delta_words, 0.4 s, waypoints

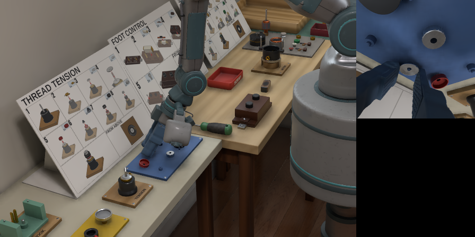R -136 887 1460, -54 84 -12, 8 -9 -99, 26. Camera 915, -3 47 88, 100 5 0

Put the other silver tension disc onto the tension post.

R left 1 up 16 near 4 tipaway 0 close 6
